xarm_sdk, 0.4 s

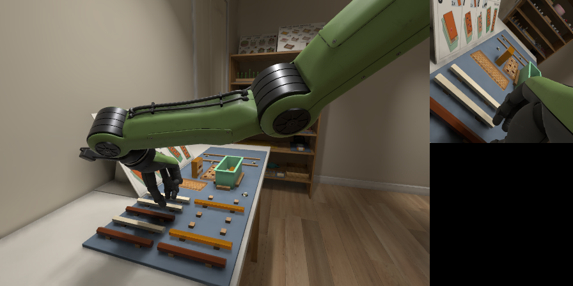R 357 -594 77, -18 6 -98, -65 -76 7, 20, tips 15 30 125, 24 65 126, 6 64 125, -10 40 66. Base. Camera 422 -135 330, -38 -89 -25, -92 39 -1
arm.set_servo_cartesian([357.3, -594.4, 76.7, 175.7, 9.8, -41.4])
arm.set_gripper_position(177)
arm.move_thumb(15.0, 29.5, 124.8)
arm.move_index(23.9, 64.7, 125.8)
arm.move_middle(6.1, 64.4, 124.9)
arm.move_ring(-9.9, 40.2, 65.8)
base.move(0.0, 0.0, 0.0)

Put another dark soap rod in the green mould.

arm.set_servo_cartesian([358.7, -597.8, 51.6, 177.1, 8.4, -41.9])
arm.move_thumb(14.7, 29.3, 124.8)
arm.move_index(24.0, 64.8, 125.8)
arm.move_middle(6.1, 64.5, 124.9)
arm.move_ring(-9.9, 40.2, 65.9)
base.move(-0.3, 0.0, 0.0)
